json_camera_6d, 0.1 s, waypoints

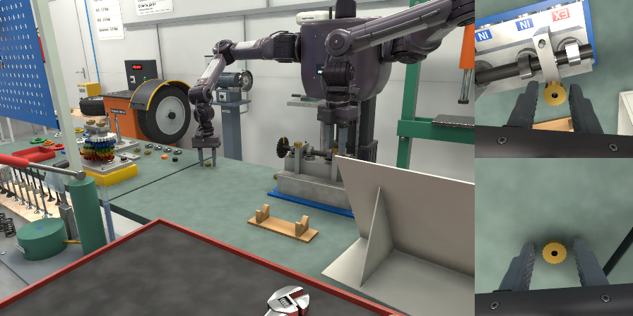R -122 22 1459, 5 95 32, -99 1 14, 42. L 286 -33 1015, 6 95 32, 54 24 -81, 33. Base. Camera 1360, -5 -95 -32
{"right": {"position": [-0.122, 0.022, 1.459], "rotation": [-0.128, 0.319, -0.939, -0.991, 0.007, 0.137], "gripper": 0.042}, "left": {"position": [0.286, -0.033, 1.015], "rotation": [0.838, -0.217, 0.501, 0.543, 0.238, -0.805], "gripper": 0.033}, "base": [0.000, 0.000, 0.000]}

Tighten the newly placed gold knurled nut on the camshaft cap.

{"right": {"position": [-0.122, 0.022, 1.459], "rotation": [-0.125, 0.318, -0.940, -0.991, 0.004, 0.133], "gripper": 0.042}, "left": {"position": [0.285, -0.033, 1.016], "rotation": [0.842, -0.214, 0.494, 0.536, 0.243, -0.808], "gripper": 0.000}, "base": [0.000, 0.000, 0.000]}
